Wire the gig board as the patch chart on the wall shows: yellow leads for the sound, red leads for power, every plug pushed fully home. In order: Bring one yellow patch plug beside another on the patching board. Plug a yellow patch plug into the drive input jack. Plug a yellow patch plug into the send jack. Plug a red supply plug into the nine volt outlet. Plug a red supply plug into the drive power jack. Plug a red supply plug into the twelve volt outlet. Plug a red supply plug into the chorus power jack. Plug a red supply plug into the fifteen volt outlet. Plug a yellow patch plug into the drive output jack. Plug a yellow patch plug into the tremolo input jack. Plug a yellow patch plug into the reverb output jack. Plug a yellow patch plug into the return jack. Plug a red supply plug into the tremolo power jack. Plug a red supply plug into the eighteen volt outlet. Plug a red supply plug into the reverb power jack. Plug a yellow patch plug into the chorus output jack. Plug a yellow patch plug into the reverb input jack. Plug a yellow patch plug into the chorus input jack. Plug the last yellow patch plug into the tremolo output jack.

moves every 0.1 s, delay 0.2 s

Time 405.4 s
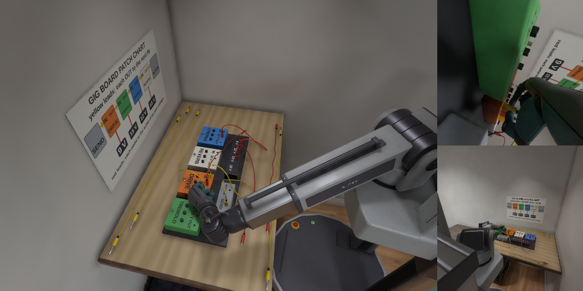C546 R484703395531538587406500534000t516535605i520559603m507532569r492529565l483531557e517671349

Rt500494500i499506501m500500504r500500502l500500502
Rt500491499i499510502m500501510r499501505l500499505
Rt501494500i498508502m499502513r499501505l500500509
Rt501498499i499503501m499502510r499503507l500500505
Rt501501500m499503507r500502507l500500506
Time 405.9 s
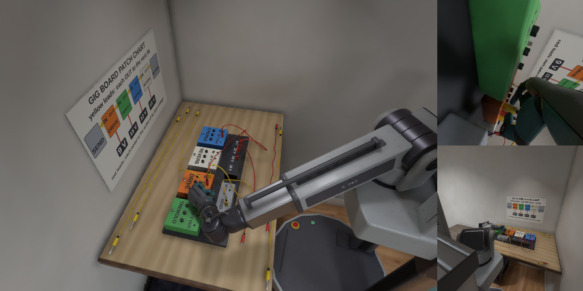C546 R484703395531538587406500534007t516527604i519567605m507533576r492529568l483531560e517671349

Rm500501503r500501506l500502507
Rm500501503
Rm500501502
Rm500501502
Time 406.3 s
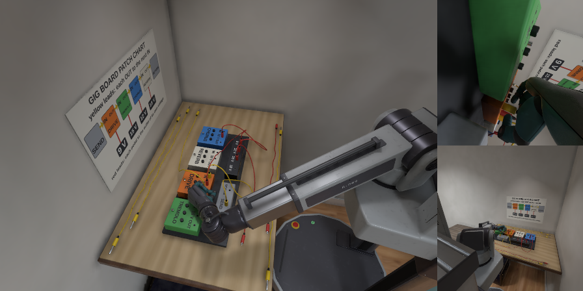C546 R484703395531538587406500534009t517527604i518568605m506535585r492531577l483531568e517671349

Rl500500501
R499500501i499500500
R497496494499499500500l500500501
R494490487498497501500
R491476486495494501500
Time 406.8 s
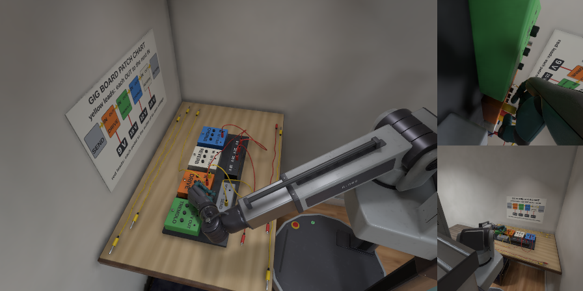C546 R484703394531538587406500533009t517528604i517568605m506536587r492531578l482532570e517670348

R489463491491493500500
R490456508489495500500
R492456526489497500500
R494462540490498500500
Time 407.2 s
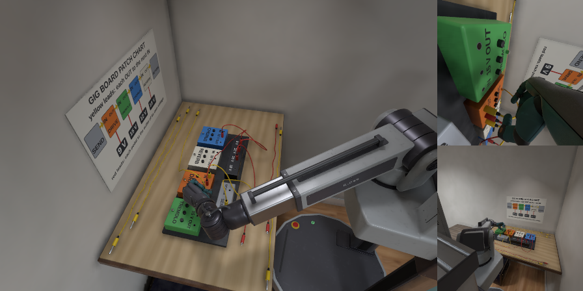C546 R479689390524548584403503526009t517528604i517568605m506536587r492531578l482532570e518654349

R495468547491499500500
R495474551492499500500
R495479553493499501500
R496484555494500501500
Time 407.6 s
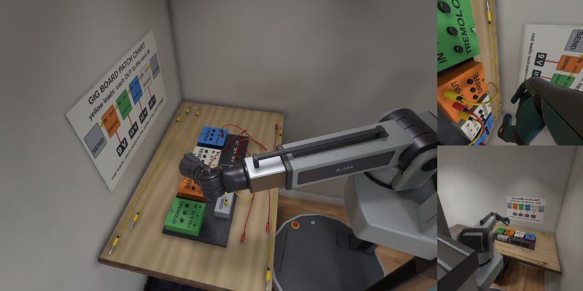C546 R477676408523559577403507523009t517528604i517568605m506536587r492531578l482532570e517637368

R496487556495500500500
R495490556495499500500
R495493556495498501500
R496496557496498501500
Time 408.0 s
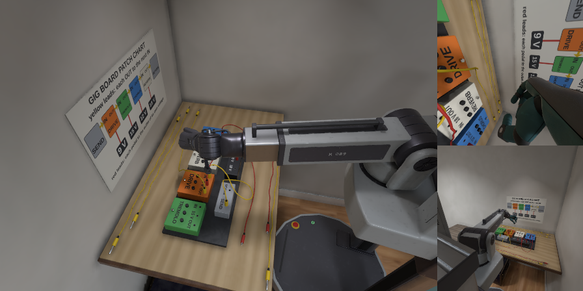C546 R475670431522566572403508522009t517528604i517568605m506536587r492531578l482532570e515629389

R496497557497498501500
R496499556497498502500
R496501556497498502500
R496503556498498502500
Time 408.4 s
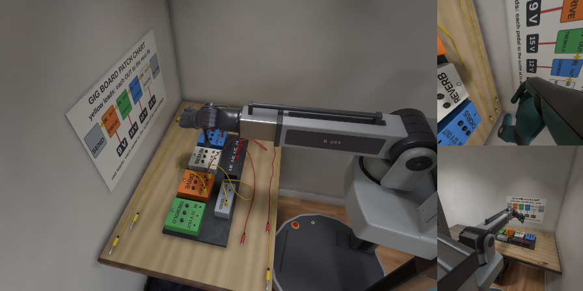C546 R472669455519571568402508519009t517528604i517568605m506536587r492531578l482532570e514627411

R495505556499498502500
R495508556499498502500
R495511555499497503500
R496513554499497503500
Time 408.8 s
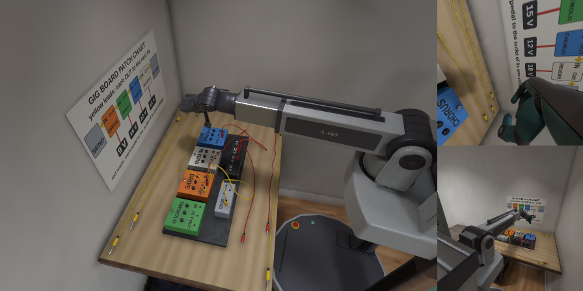C546 R470671478516573567402506516009t517528604i517568605m506536587r492531578l482532570e513628432

R496516553500497502500
R496521552500497502500
R496525550500497502500
R496530547500497502500
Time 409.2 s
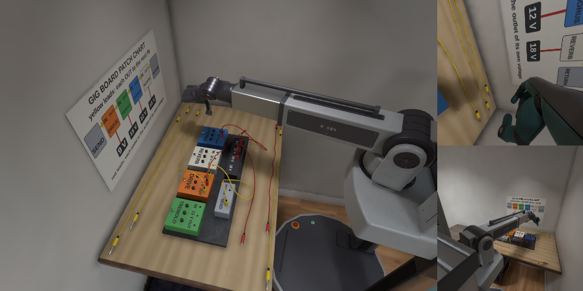C546 R468677501511574566401503512009t517528604i517568605m506536587r492531578l482532570e512634453

R496535544500497502500
R496540539500497502500
R497544534500496501500
R498546528500496501500
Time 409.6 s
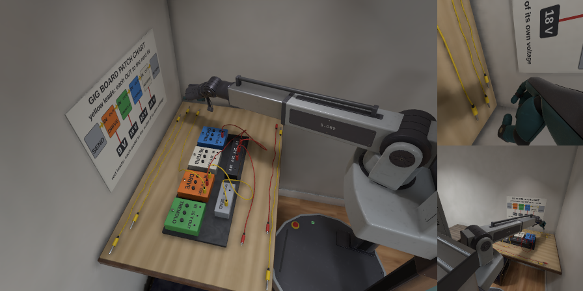C546 R467691520506574567400501508009t517528604i517568605m506536587r492531578l482532570e511646471

R498547523501497501500
R498541515501497501500
R499533509
R500524504499499500500
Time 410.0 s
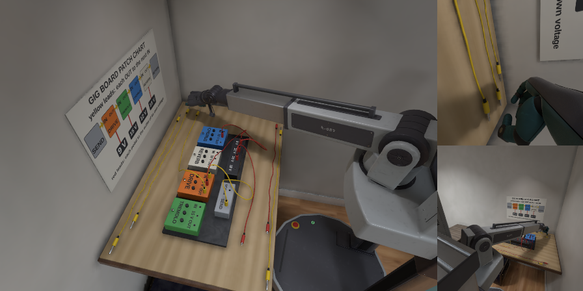C546 R466709530502574568400499504009t517528604i517568605m506536587r492531578l482532570e510662481

R499517502499500499500
R499510500499500499500
hold
R500501500
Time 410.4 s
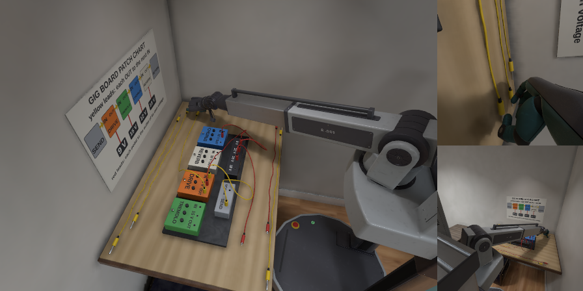C546 R466717531502574567400500503009t517528604i517568605m506536587r492531578l482532570e510669483

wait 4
R500499499
hold
R500500499
hold
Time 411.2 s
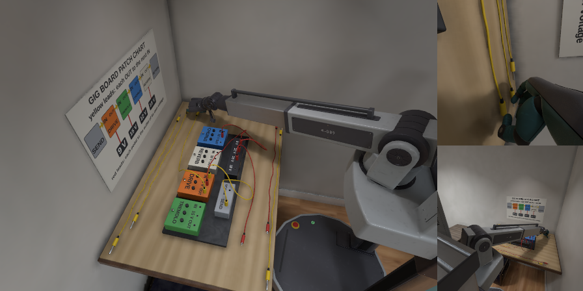C546 R466717531502575567400500503009t517528604i517568605m506536587r492531578l482532570e510669483

hold
R500501500500499500500
R500502500500498500500
R500504500500497500500
R499506500
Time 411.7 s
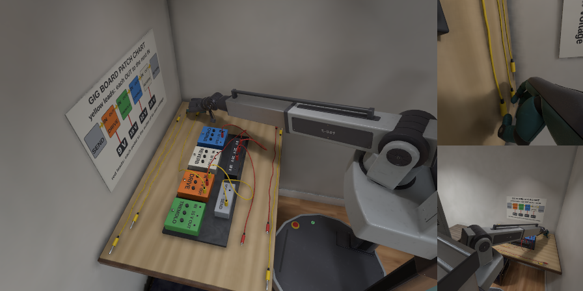C546 R466717530501575567400500502009t517528604i517568605m506536587r492531578l482532570e510669483

R499506500
R500506500
R500506500
R500505500
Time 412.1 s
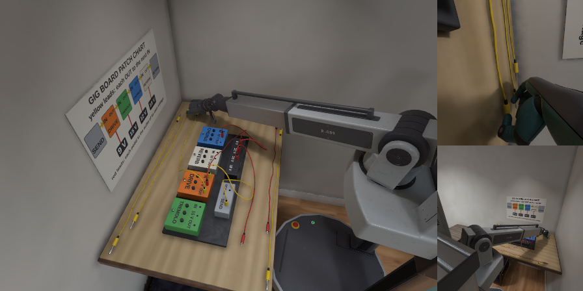C546 R466720530500574567400500500009t517528604i517568605m506536587r492531578l482532570e511671484

R500504500
R500503500
Rt500503500i500497500
R500502500t500505500i501495500
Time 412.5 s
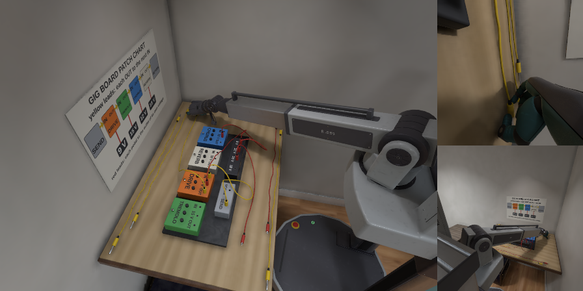C546 R466721530500574567400500500009t517528604i517568605m506536587r492531578l482532570e511673484

hold
Ri501495499
Ri501494499
Rt500501500
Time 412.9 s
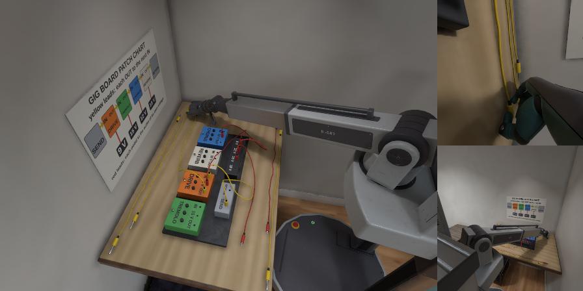C546 R466721530500574567400500500004t517532604i518567606m506536587r492531578l482532570e511673484

Rt500502500i501495499
Rt500502500i501494499
Rt500502500
Rt500502499i501494498
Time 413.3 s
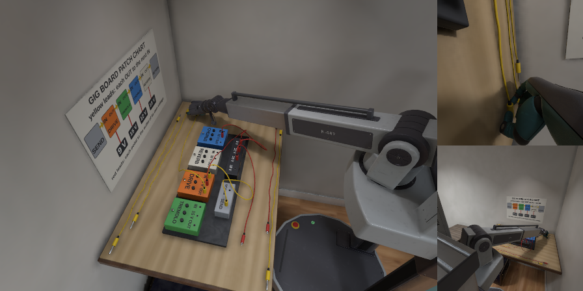C546 R466721530500574567400500500001t517534604i518564606m506536587r492531578l482532570e511673484

Rt500503500i500499499
Rt500499499i500497498
R500503501t501504497i501493496m500499497r500500497l500500499
Rt501508495i502488494m500498496r500499496l501499496
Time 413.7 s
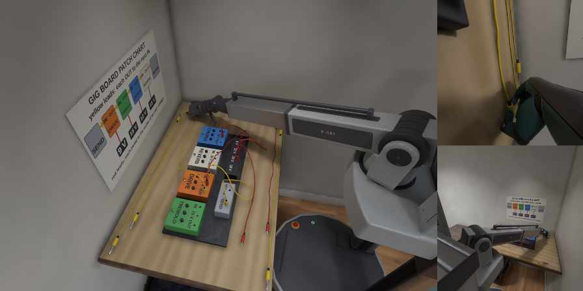C546 R466721530500575567400500500000t517535604i518563605m506536587r492531578l482532570e511673484

Rt502510494i503487493m500498496r500499496
Rt501511494m500498496r500499496l502500496
Rm500498496r500499496l502500496
Rt501512494m500499496r500499496l501500496
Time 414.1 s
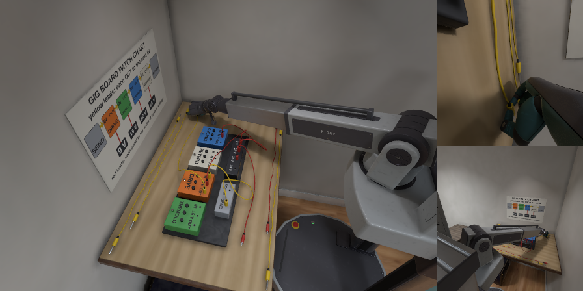C546 R466721531500574567400500500000t517536603i521559603m506534582r492530574l483531566e510673484

Rt502511494m500499496r500499496l501499496
Rm501499496r500499496l500499496
R501500498t503511493m501499496r500499496l500500496
R500494497501500500500m500499496r500499496
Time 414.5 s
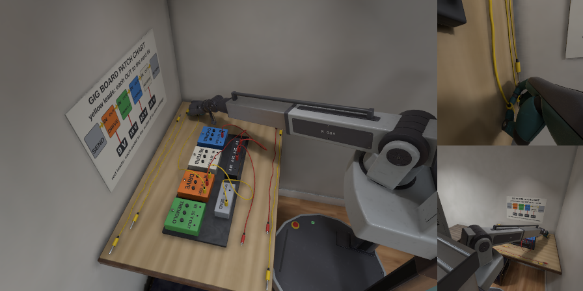C546 R466721531500575567400500500000t517537604i522559603m507532577r492529570l484531560e510673484

R499484495502499501500m500500496r500500496
R499473492502499502500t502507496i498493497l500500499
R500464485502500506500t502504497i498496498m500500497r500500497
R500457478502501511500m500501498r500500497
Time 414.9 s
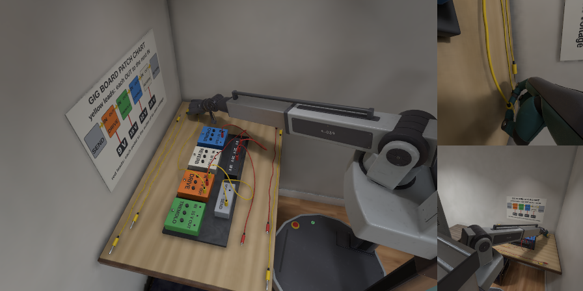C546 R465715528498573568400498499000t517537604i521559604m507532572r492528566l483531557e512668481

R501456471502501514500t501505496i500495498m500501498
R500457465503499514500t501507496i501493497r500501498
R500463460505497512500t501508495i501492496
R500468456506496510500t501509494i502491495
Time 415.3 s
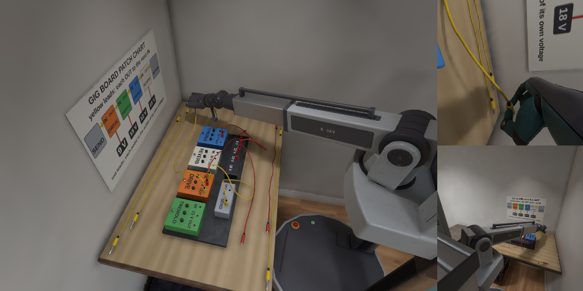C546 R465696517486570570402480499000t518536604i519560604m507533570r492528564l483531557e518657469

R500472453506496509500t501511493i502490495
R499475450506495509500t501512492
R498479449506494509500i502490495
R499483451505494508500
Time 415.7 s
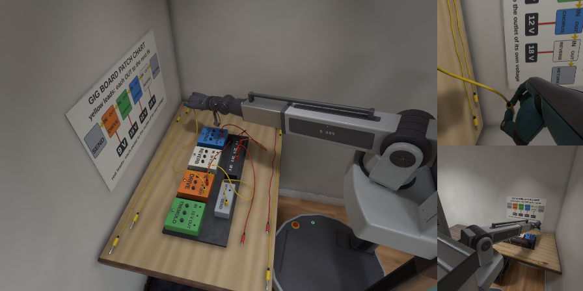C546 R465683497472561574406467491000t518536604i519559604m507533570r492529564l483531557e526653451

R499485450504495507500
R499486448504494507500
R499487447503494508500
R499488446501494509500
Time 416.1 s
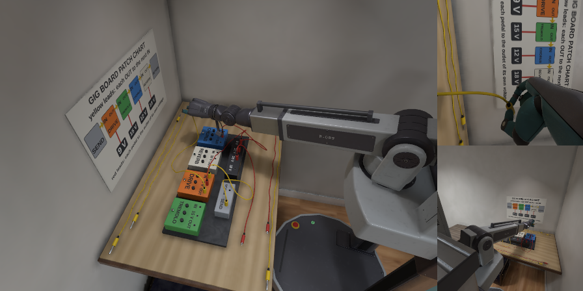C546 R465676476459552575411458481000t518536604i521559604m507533570r492529564l483531557e532652434

R498489446498494511500
R499490446494495512500
R499493449492495511500
R499495455492495509500
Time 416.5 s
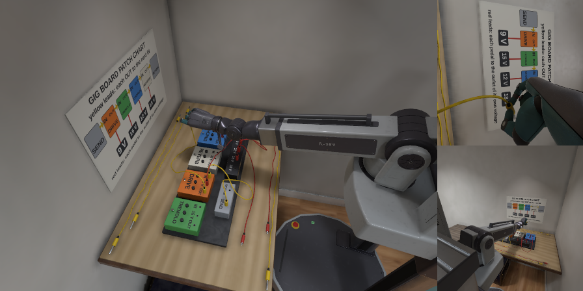C546 R465671453446546571420445476000t518536604i521559604m507533570r492529564l483531557e537652418

R494496462493495506500
R485496467495495504500
R481496473494497506500t503510493i500491495
R486498480490499509500t502507496i499495498l501500500
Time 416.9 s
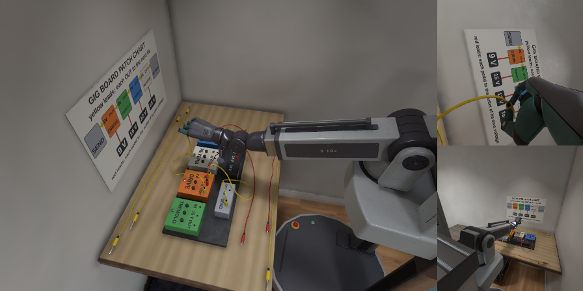C546 R462668436437547562428435477000t518536604i521559604m507533570r492529564l483531557e537652407

R492499487488501510500t502506496
R496499491489501509500t501507495
R497499493491501507500t502508494i501493496
R497499493492501507500t501505496i501496498
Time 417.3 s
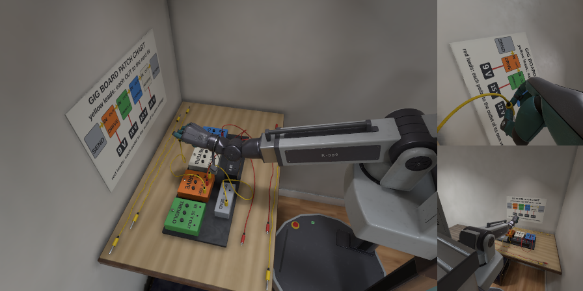C546 R458668428432547556437423488000t519536604i519560604m507533570r493529564l483531556e534655402

R497500493492502506500
R498500493492502506500
R499500493492502506500
R499500493492502506500
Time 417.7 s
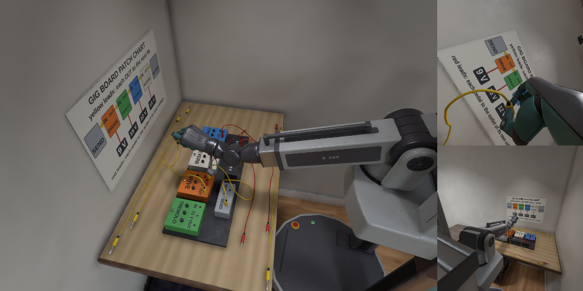C546 R457667425429547552444417499000t519536604i519560604m507533570r493529564l483531556e533657398

R499500493492502506500
R499500493492502506500
R499500493492502506500
R500500493492502506500
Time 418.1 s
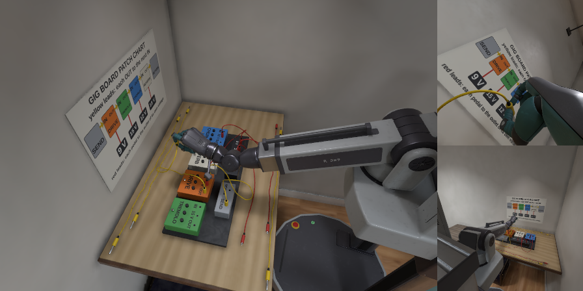C546 R457667421426547548452413510000t519536604i519560604m507533570r493529564l483531556e532658394

R500500492492502506500
R500500492492502505500
R500500493492502505500
R500500493492502506500
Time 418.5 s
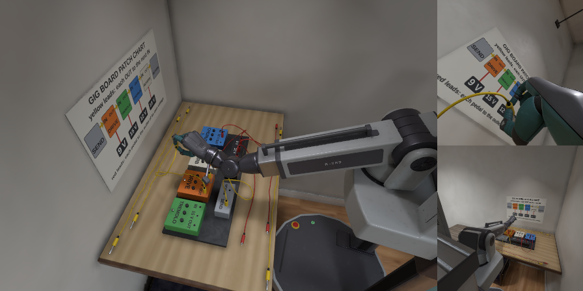C546 R457667418423546545460411522000t519536604i519560604m507533570r493529564l483531556e531659390

R501500492491502506500
R501501492491503505500
R501501492492503505500
R501501493492503505500
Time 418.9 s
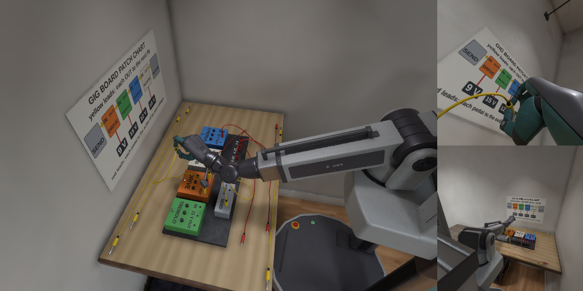C546 R458667414421545542468412535000t519536604i519560604m507533570r493529564l483531556e531660385

R501501493492503505500
R502501492492503505500
R502501493492503505500
R502501492492503505500
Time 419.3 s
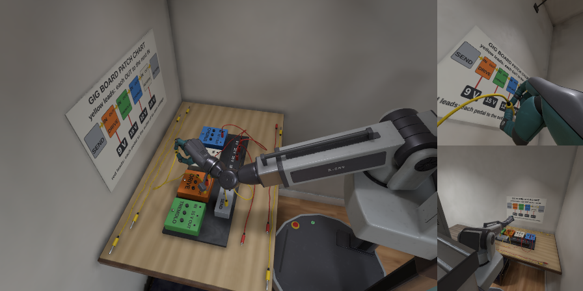C546 R458667410419544540477414546000t519536604i519560604m507533570r493529564l483531556e530661380

R502502493491503505500
R502502492491503505500
R502502492492503505500
R502502493492504505500
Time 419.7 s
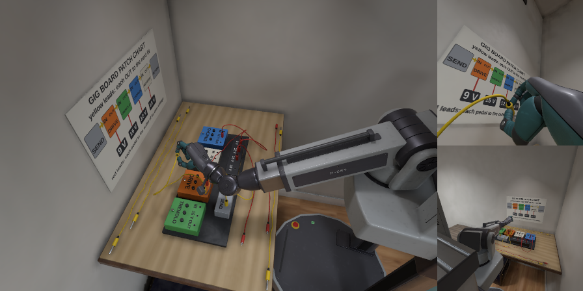C546 R459668406418542538485419557000t519536604i519560604m507533570r493529564l483531556e530661375

R502502493492504505500
R502502493491504504500
R503502492491504504500t499505497i500495498
R503502493492504504500
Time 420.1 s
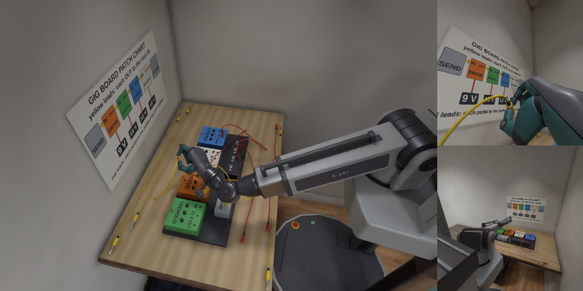C546 R461669403417541538494426567000t519536604i519560604m507533570r493529564l483531556e529661370

R503502493492504504500
R503503493492505504500
R503502495493504504500
R501501497496502502500t501506496
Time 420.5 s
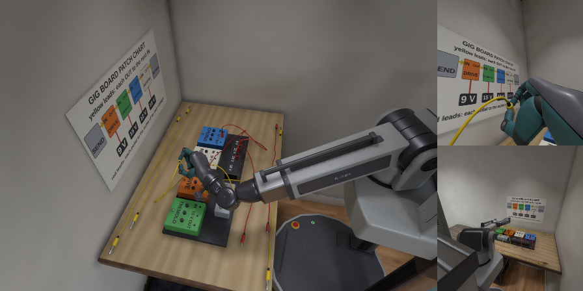C546 R462670399417540539503434575000t518536604i519560604m507533570r493529564l483531556e528661364

Rt501505497
hold
hold
hold
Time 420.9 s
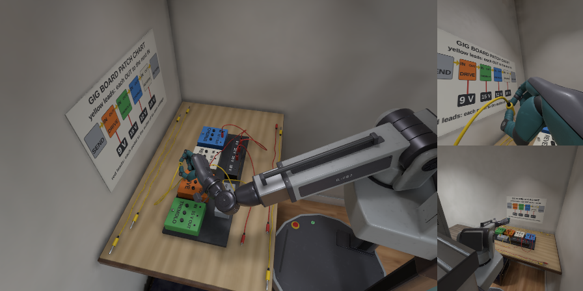C546 R463670398417540539506437578000t518536604i519560604m507533570r493529564l483531556e527661363

R499500502
R499500503
hold
R500500502
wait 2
R501502498496502502500
R503503495493504503500
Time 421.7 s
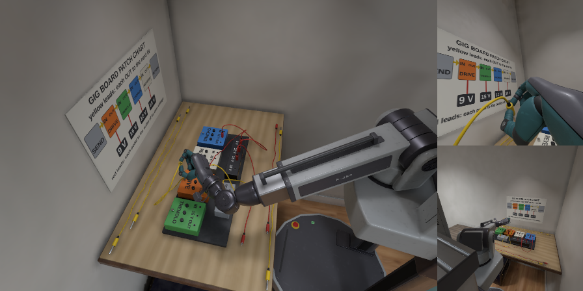C546 R463670399417540539506437578000t518536604i519560604m507533570r493529564l483531556e527661363

R504503493492505504500
R504504493492505504500
R503504493492505503500
R503504494492506503500
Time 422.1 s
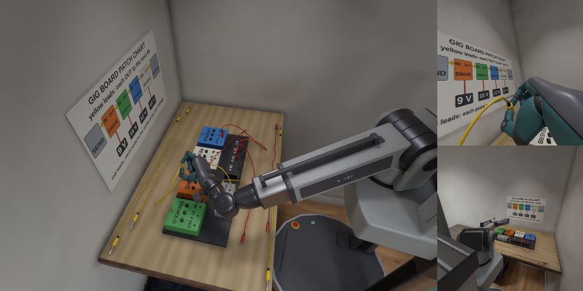C546 R464671396417540540513445582000t518536604i519560604m507533570r493529564l483531556e527660359

R504504494492506503500
R504505494492506503500
R504504494492506503500
R503504494492506503500
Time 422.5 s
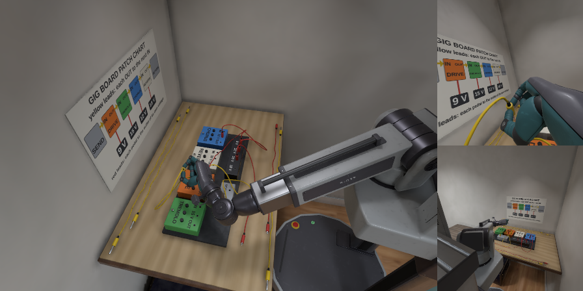C546 R466673393419540542523455587000t518536604i519560604m507533570r493529564l483531556e525659354

R504504494492506502500
R504505494492507502500
R504505494492507502500
R503505494492507502500t500506496
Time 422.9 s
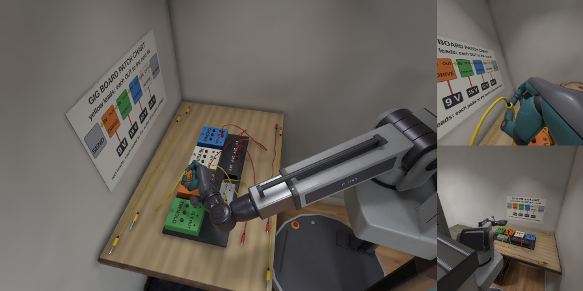C546 R468675390421542544532467589000t518536604i519560604m507533570r493529564l483531556e523658349

R504505495492507501500
R504505495493507501500
R503505495493507501500t501505497
R503506495493507501500
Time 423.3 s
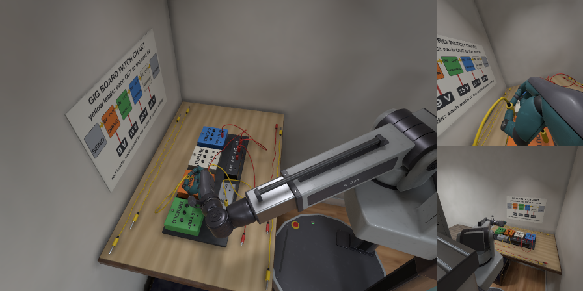C546 R470677387425545548542478588000t517536604i519560604m507533570r493529564l483531556e520656345

R504506496493508501500
R504505496493508501500
R503505496493508501500t501506496
R503506496493508500500t501505497
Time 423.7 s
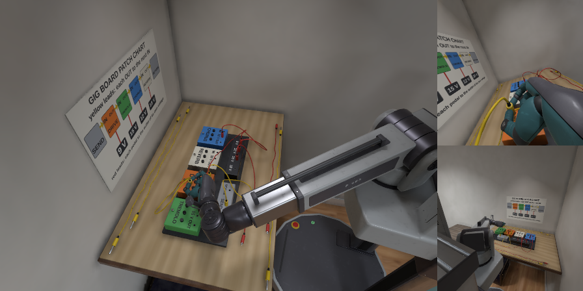C546 R472680385429548551552487584000t518536604i519560604m507533570r493529564l483531556e517655342

R503506496493508500500
R503506496493508500500
R503506496493508499500
R503506496494508499500
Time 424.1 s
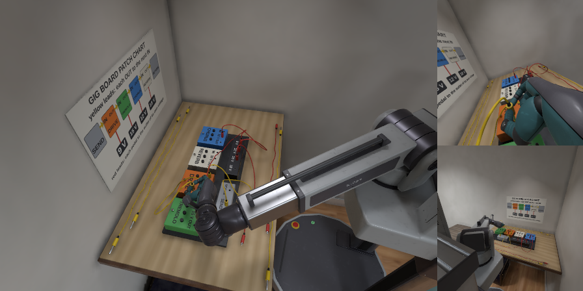C546 R474682383435553554562496579000t518536604i519560604m507533570r493529564l483531556e513653340

R503506497494508499500
R503506497494509499500
R503507497494509499500
R503508497494508498500
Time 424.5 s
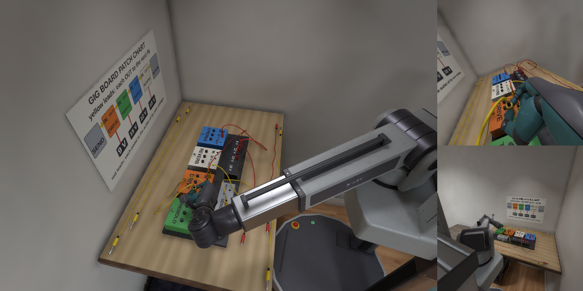C546 R476685381442559556570501571000t518536604i519560604m507533570r493529564l483531556e509652339

R504513496496506497500
R506518495498504496500
R505518496499502496500
R503515498
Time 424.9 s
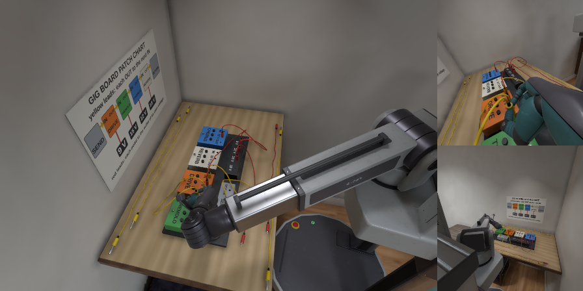C546 R478690378450564558578503563000t518536604i519560604m507533570r493529564l483531556e506654337

R501509500500500498500
hold
R499500501
hold
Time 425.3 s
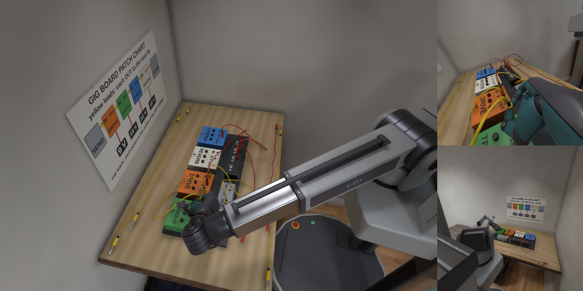C546 R479695377453566559578500562000t518536604i519560604m507533570r493529564l483531556e505658336

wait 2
R500500501499500501500
R500502501499500503500
R500504501499500503500
R499504500499500502500
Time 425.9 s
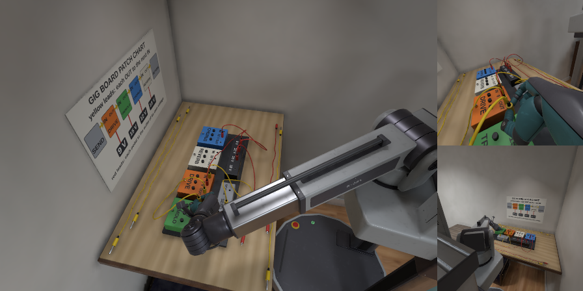C546 R479695377452566558578502562000t518536604i519560604m507533570r493529564l483531556e506658337

R499504501
R500505501
R500505501
R500505501
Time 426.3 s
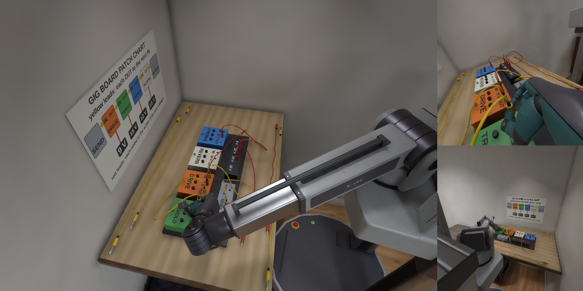C546 R479697377451565558578504562000t518536604i519560604m507533570r493529564l483531556e506659337

R499504501
hold
R500501501
hold
